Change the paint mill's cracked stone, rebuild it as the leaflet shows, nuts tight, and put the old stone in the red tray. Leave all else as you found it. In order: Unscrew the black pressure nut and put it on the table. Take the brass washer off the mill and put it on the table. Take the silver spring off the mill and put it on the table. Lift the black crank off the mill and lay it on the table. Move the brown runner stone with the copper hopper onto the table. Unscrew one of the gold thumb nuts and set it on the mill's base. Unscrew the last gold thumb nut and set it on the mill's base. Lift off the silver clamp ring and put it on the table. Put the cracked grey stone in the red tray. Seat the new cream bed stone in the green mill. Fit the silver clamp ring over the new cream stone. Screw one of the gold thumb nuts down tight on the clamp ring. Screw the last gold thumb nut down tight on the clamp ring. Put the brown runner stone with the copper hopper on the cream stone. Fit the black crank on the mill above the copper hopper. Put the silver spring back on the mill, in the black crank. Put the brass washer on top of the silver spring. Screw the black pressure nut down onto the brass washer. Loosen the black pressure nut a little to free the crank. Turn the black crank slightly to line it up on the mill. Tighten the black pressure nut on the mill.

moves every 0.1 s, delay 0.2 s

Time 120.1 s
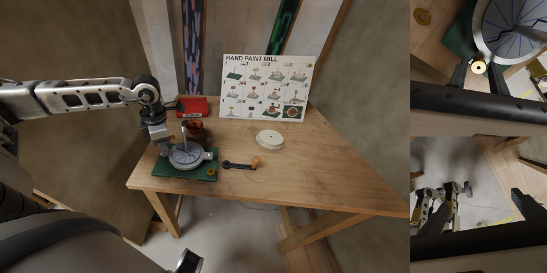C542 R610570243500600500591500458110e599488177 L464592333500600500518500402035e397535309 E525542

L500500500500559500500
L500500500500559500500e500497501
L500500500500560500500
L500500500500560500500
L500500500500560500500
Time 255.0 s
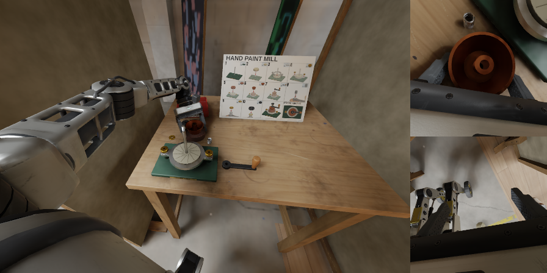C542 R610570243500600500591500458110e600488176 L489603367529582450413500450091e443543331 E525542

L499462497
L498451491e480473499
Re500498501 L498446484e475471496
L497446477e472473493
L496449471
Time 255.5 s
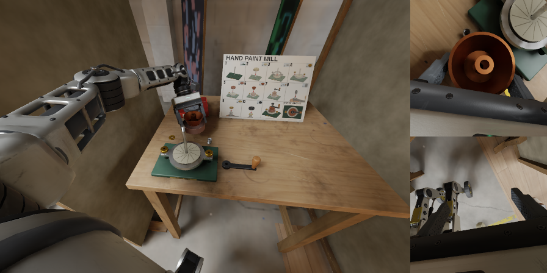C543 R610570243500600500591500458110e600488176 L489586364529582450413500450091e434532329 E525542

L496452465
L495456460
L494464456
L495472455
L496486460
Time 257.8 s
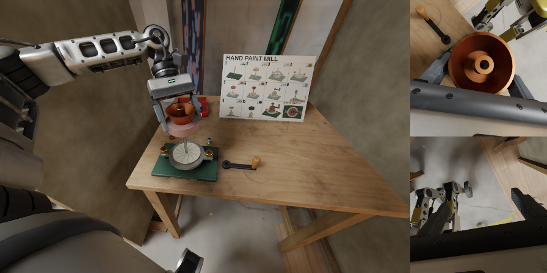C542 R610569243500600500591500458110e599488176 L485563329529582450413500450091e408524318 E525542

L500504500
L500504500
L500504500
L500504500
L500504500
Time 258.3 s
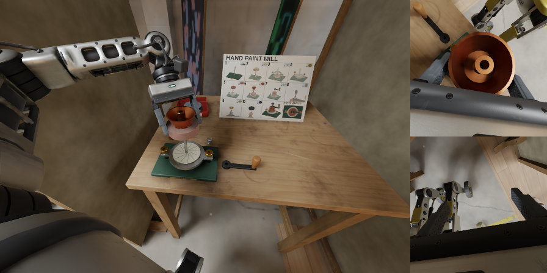C542 R610569243500600500591500458110e599488176 L485566329529582450413500450091e408525318 E525542

L500504500
L500504500
L500504500
L500503500
hold
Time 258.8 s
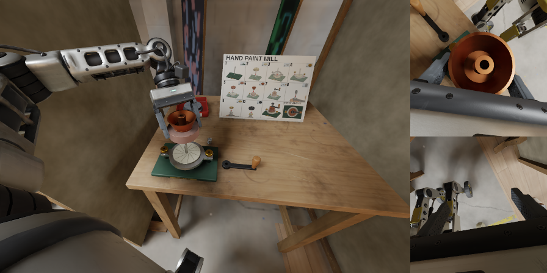C542 R610569243500600500591500458110e599488176 L485569329529582450413500450091e408527318 E525542

hold
L500499500
L500504500
L500510500
L500521500
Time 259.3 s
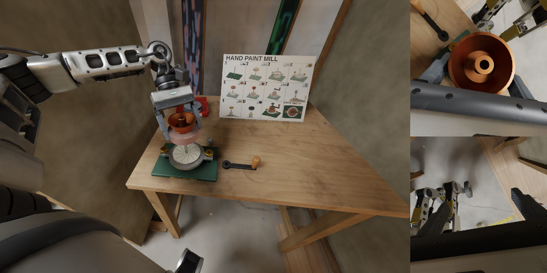C542 R610569243500600500591500458110e599488176 L485571329529582450413500450091e408527318 E525542

L500529500
L500531500e502508502
L500528500e501505501
L500520501
L500512500
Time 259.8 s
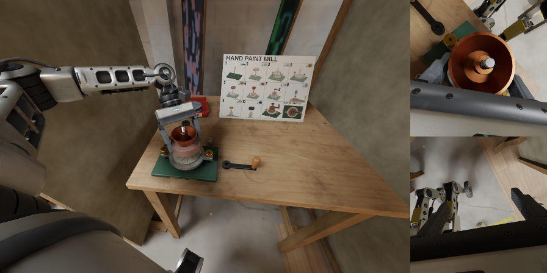C542 R610570243500600500591500458110e600488176 L485586329529582450413500450091e408531318 E525542

L500506500
L500503500
hold
hold
L500501500500500500515
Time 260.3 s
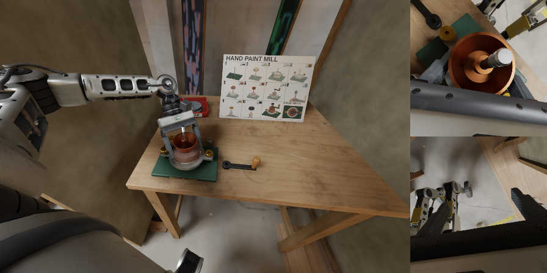C542 R610570243500600500591500458110e600488177 L485590329529582450413500450091e409533319 E525542

hold
hold
hold
L499497500
L500491500
L500479500
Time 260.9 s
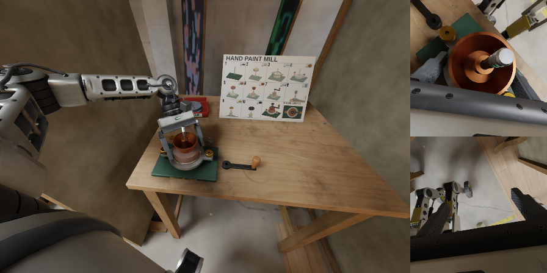C542 R610570243500600500591500458110e600488177 L485590329529582450413500450106e409533319 E525542

L500467500
L502455499501499501500
L505446499502497502500e500480498
L511447499504493503460
L518456499506487505460
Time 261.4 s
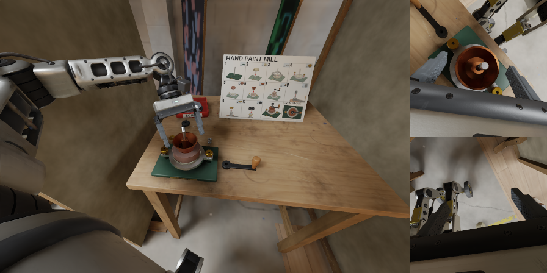C542 R610570243500600500591500458110e600488177 L486570329529583452415500448106e408526318 E525542

L524475499509482507460
L530497499511477510480
L535519498511474513500
L537536497511472515500
L535547497510471515500e545487516
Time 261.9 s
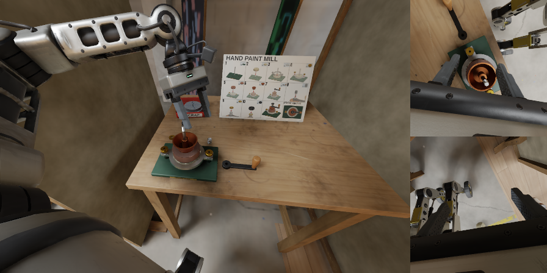C542 R610569243500600500591500458110e600488177 L500561329527594478439499421064e416517321 E525542

L532551497508473515500e553491516
L528549497505477514500e555498514
L522544496503481511500e550505510
L516534497502486508500e536507506
L510522498502491505500e524506503
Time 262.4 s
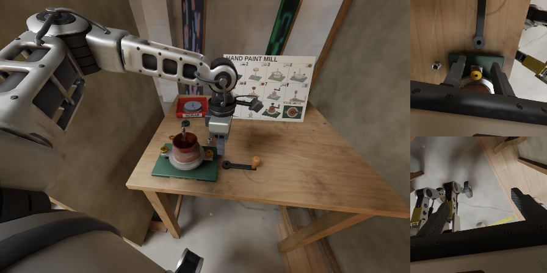C542 R610570243500600500591500458110e599488177 L516587326505600498480499402045e443514328 E525542

L505512499501495503500e513503501
hold
L500501500
hold
hold
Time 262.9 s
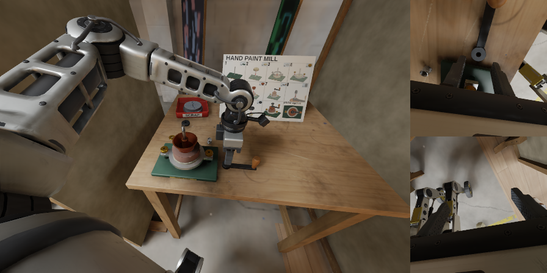C542 R610569243500600500591500458110e599488176 L519593326500600500489500401045e450516329 E525542

L500504500500489500500
L500509500500477500500
L500517500500468500500
L500523500500465499500
L500522501500477499500
L500517500500492500500
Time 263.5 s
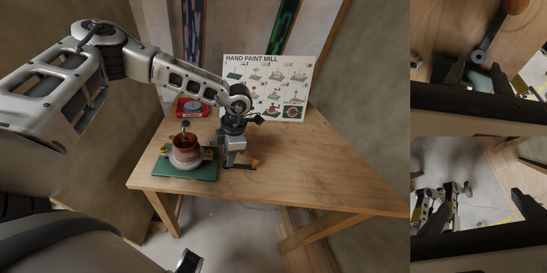C542 R610569243500600500591500458110e599488177 L519598326500600500526500403045e452518330 E525542

L500511500
L500506500500500500474
L500503500
hold
hold
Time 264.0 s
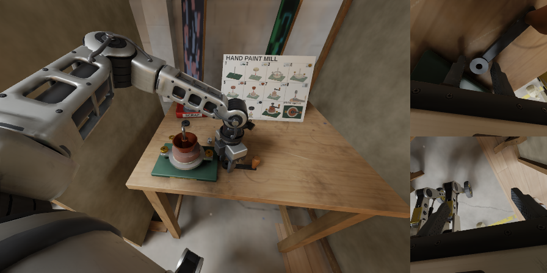C542 R610569243500600500591500458110e599488176 L519605326500600500539500408031e453521330 E525542

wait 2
L500495500
L500487500e499489498
L498474501500501500500
L493462501500503500500
L484453502500506499500
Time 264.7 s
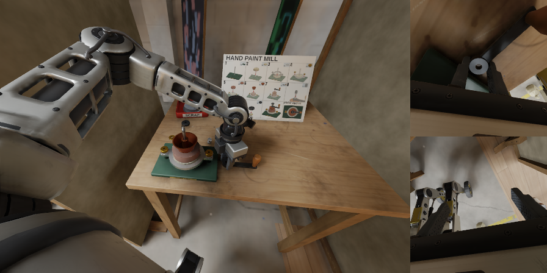C542 R610570243500600500591500458110e599488176 L518600326500600500538500408031e452517330 E525542

L475449503500509500500
L468450504500512500500
L463452505500514500500
L458456505499515500500
L456462505499515501500
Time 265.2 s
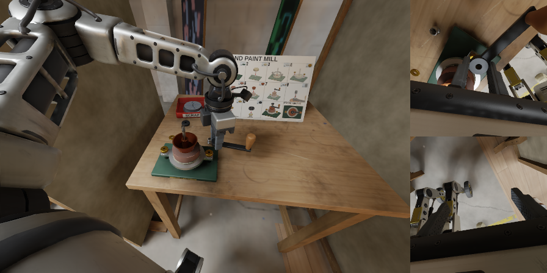C542 R610570243500600500591500458110e599488176 L504573328501600501520500402031e432508324 E525542

L460471505500514501500e462498483
L467481504500513500500
L477493503500509500500
L487501502500505500500
L495503501
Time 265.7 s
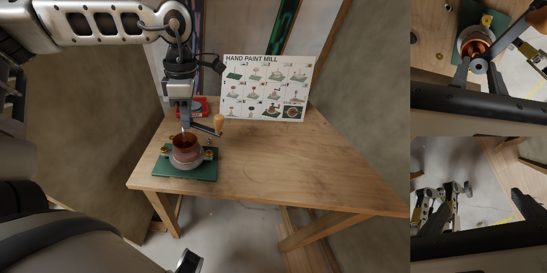C542 R610570243500600500591500458110e600488177 L485560330501600500496500400031e414508317 E525542

hold
hold
hold
L500499500499500500500
L500500500
L500502500
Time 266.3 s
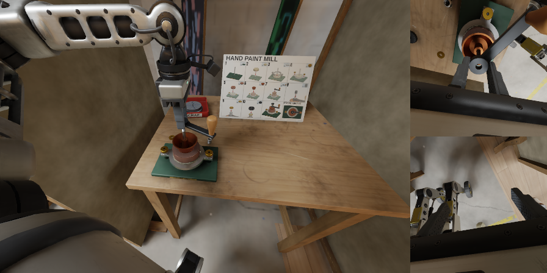C542 R610570243500600500591500458110e600488177 L484561331500600500495500400031e413509317 E525542

L500504500
L500505500
L500505500
L500505500
L500505500
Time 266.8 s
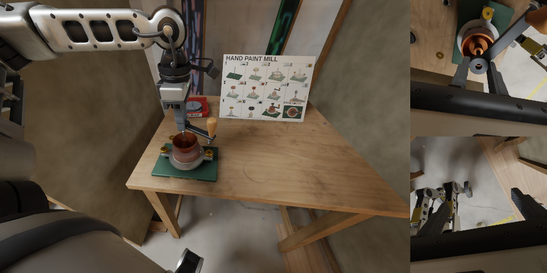C542 R610570243500600500591500458110e599488176 L484563331500600500495500400031e413510317 E525542

L500505500
L500505500
L500506499
L500506499
L500505500
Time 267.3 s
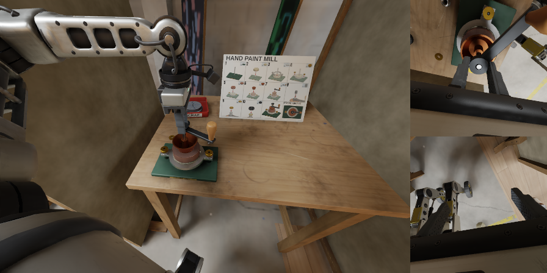C542 R610570243500600500591500458110e599488176 L484566331500600500495500400031e413511317 E525542

L500504500
L500505500
L500505500
L500505500
L500505500
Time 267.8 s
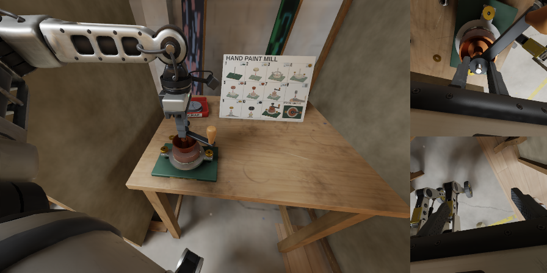C542 R610570243500600500591500458110e599488176 L484569331500600500495500400031e413512318 E525542

L500505500
L500505500
L500505500
L500505500
L500506500
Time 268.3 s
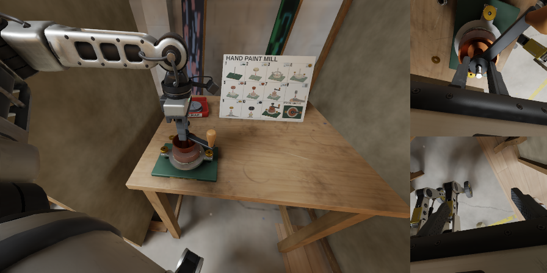C542 R610570243500600500591500458110e599488176 L484572331500600500495500400031e413514318 E525542

L500506500
L500505499
L500504499
hold
hold
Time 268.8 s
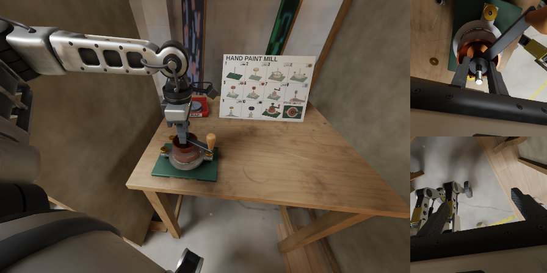C542 R610570243500600500591500458110e599488177 L484576330500600500495500400031e413515318 E525542

L501500501500500500515
hold
L500500500
hold
hold
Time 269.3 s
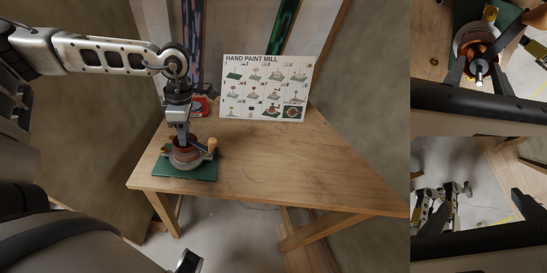C542 R610570243500600500591500458110e599488177 L484576331500600500495500400046e413515319 E525542

L500496500
L500490500e501493498
L501480501
L502470502500499500500
L505470505500496500500
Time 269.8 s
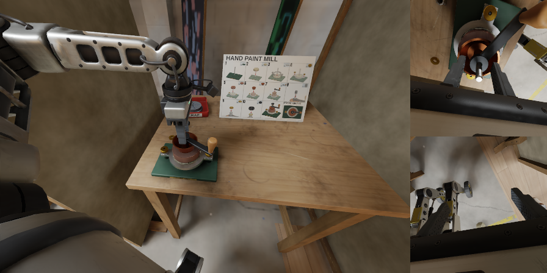C542 R610570243500600500591500458110e600488177 L484571331500600500495500400046e413512318 E525542

L509476510500493500488
L514491517500489500500
L518508523500486500500
L521525527500483500500
L523536529500481500500e529506514
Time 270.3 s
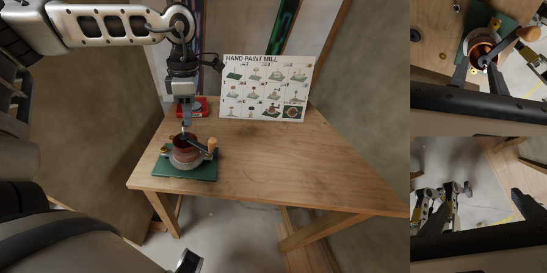C542 R610570243500600500591500458110e600488177 L490563338500600499511499401034e420509320 E525542

L523543528500481500500e530509514
L522544526501483500500
L518541522501486500500
L514535518501488500500
L510525512501492499500
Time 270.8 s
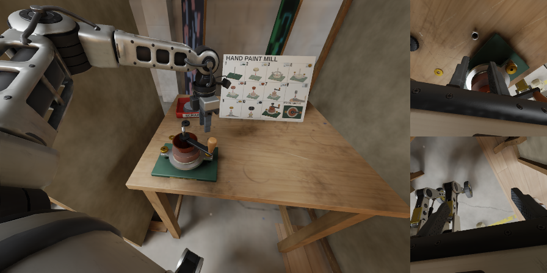C542 R610570243500600500591500458110e599488176 L501584352499600499542499409034e436515327 E525542

L506515507501495499500
L503507504
hold
L500500500500500500500
hold
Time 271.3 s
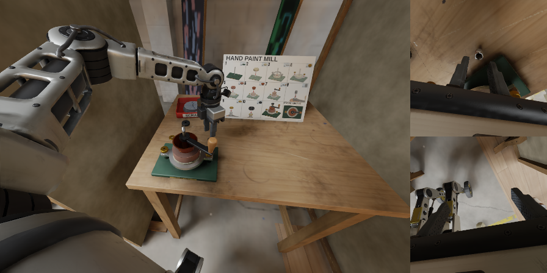C542 R610570243500600500591500458110e599488177 L505592356500600500550500413034e440519329 E525542

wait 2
L500506500
L500513499
L500520499
L500524500
L500521500
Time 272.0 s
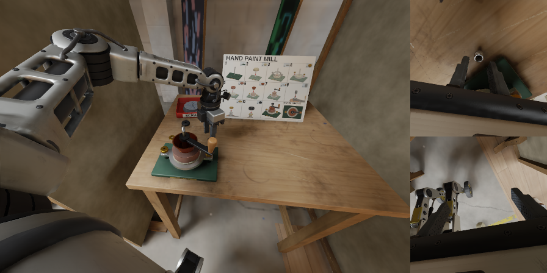C542 R610570243500600500591500458110e600488177 L505597356500600500550500413034e441521330 E525542

L500515500
L500509500
L500505500
L500502500
hold
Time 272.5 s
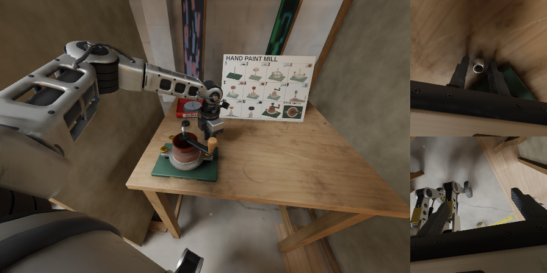C542 R610570243500600500591500458110e599488177 L504605356500600500550500413034e442525330 E525542

hold
L500500500500500500479
hold
hold
hold
hold
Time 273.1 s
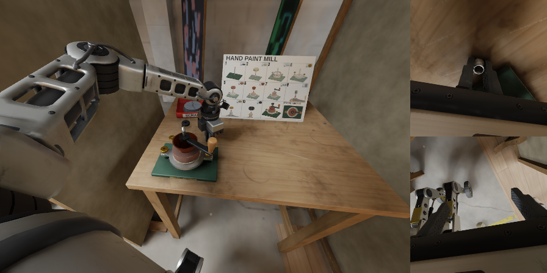C542 R610570243500600500591500458110e599488177 L504605356500600500550500413017e442525330 E525542

L500500500500500500495
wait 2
L500494500
L500487500
L499475498
L496465495500499500500e491480495
L491455489500497500500
L486450482499495500500
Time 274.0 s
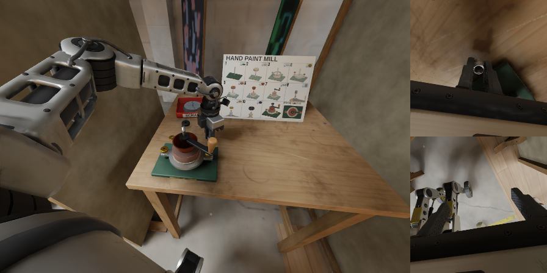C542 R610570243500600500591500458110e599488176 L504597355500600500550500414017e439519329 E525542

L481450477499493500500
L477452473500492501500
L475456469500491501500
L474461468499490500500e469485481
L476471471499491500500
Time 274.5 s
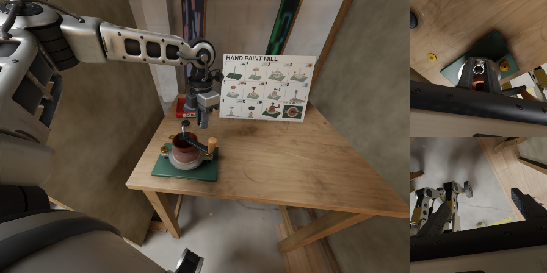C542 R610569243500600500591500458110e599488176 L495571344500600501560500420017e424508322 E525542

L480482475499493501500
L487494483499495501500
L492502491
hold
L499501499500499500500
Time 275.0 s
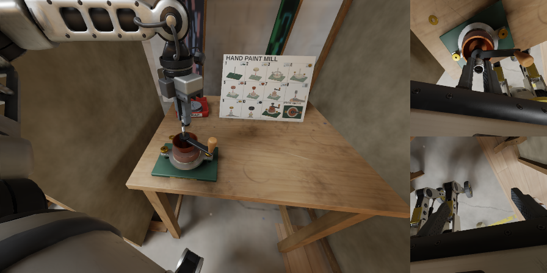C542 R610569243500600500591500458110e599488177 L484560331500600500570500429017e413506316 E525542

hold
hold
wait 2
L500501501
L500504501
L500505500
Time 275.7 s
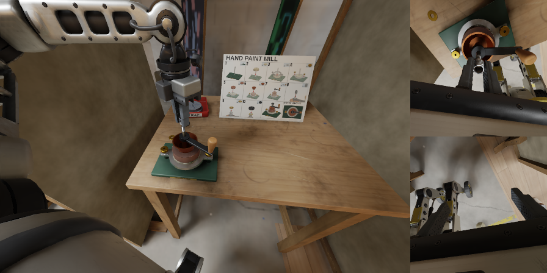C542 R610569243500600500591500458110e599488177 L484561331500600500571500429017e413506315 E525542

L500506499
L500506500
L500506500
L500506500
L500505500
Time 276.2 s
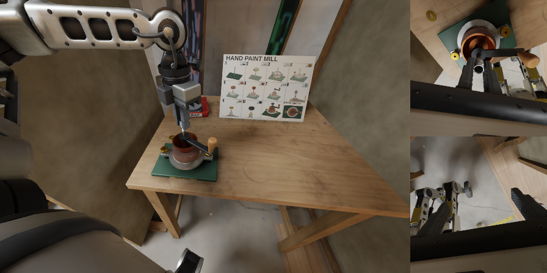C542 R610569243500600500591500458110e599488176 L484564331500600500571500429017e413508316 E525542

L500505500
L500505500
L500505501
L499504501
L499503501
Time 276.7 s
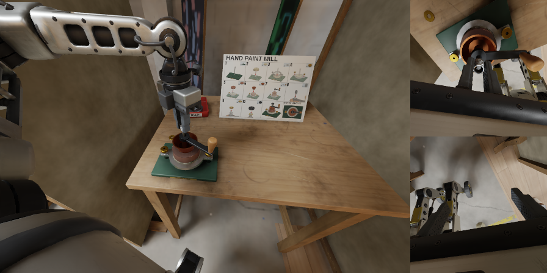C542 R610569243500600500591500458110e599488177 L484567331500600500571500429017e413509316 E525542

L499502500
hold
L499502499
L500502498
hold
L502501499
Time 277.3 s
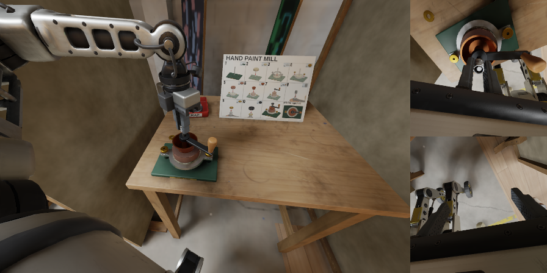C542 R610569243500600500591500458110e599488177 L483567330500600500571500429017e413509316 E525542

hold
L502500500
L502500501
hold
L501500502
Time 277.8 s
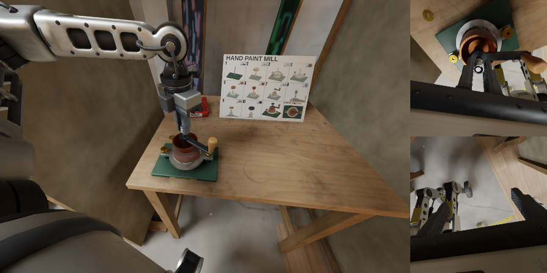C542 R610569243500600500591500458110e600488176 L484568330500600500571500429017e413509317 E525542

L500500502
hold
L500502501
L500505501
L500506501
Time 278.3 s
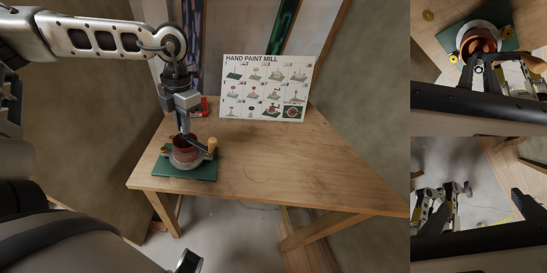C542 R610569243500600500591500458110e599488177 L484568331500600500571500429017e413509317 E525542

L500506500
L500506500
L501506500
L501504500
L500502500
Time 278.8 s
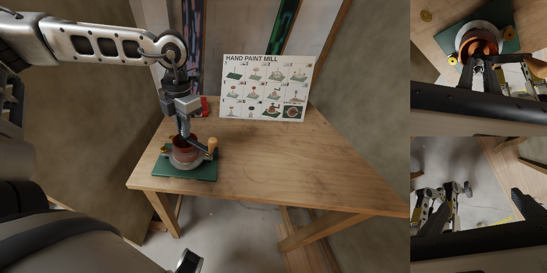C542 R610569243500600500591500458110e599488177 L484571331500600500571500429017e413511317 E525542

L500501500
hold
hold
L500501500500500500517
hold
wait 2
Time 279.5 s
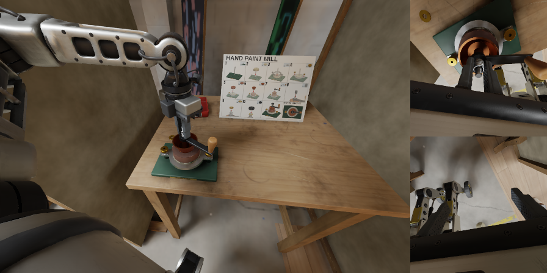C542 R610569243500600500591500458110e599488177 L484572331500600500571500429034e413511317 E525542

L500497500e501495499
L500491500
L500482501
L499473502
L496471507500497500500
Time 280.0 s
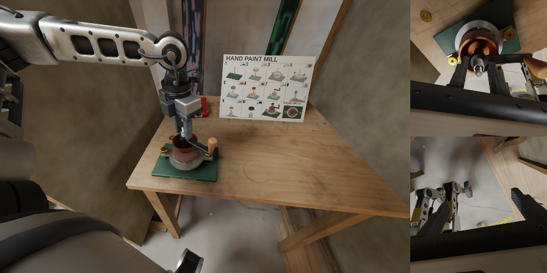C542 R610570243500600500591500458110e600488177 L484570331500600500571500429034e413509316 E525542

L490480515500493500500
L484495525500488500508
L479512533500485500500
L477526537500483500500
L476535538500482500500e495513501
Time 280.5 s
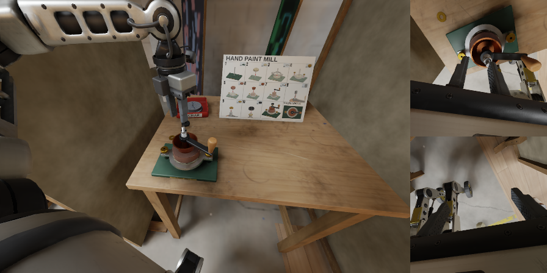C542 R610570243500600500591500458110e600488177 L479561339500600500579500439042e410510315 E525542

L477541537500483501500
L479544534500485501500
L482544528501487500500
L487540520501490500500
L492531512501494500500
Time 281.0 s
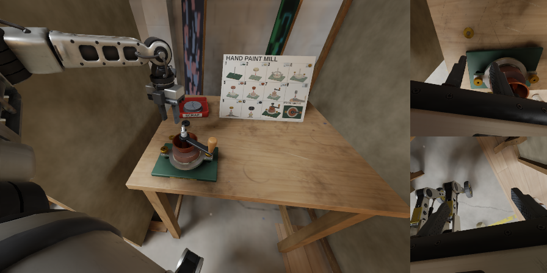C542 R610570243500600500591500458110e599488176 L467581358500600499594500466042e409518317 E525542

L497521507
L499511503
L500504500500500500500
hold
hold
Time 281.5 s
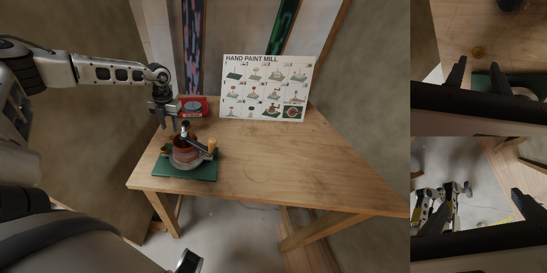C542 R610570243500600500591500458110e599488176 L463594363500600500596500473042e410521318 E525542

L500500500
L500503500
L500508500
L499515501
L499523501500499499500
L500524501
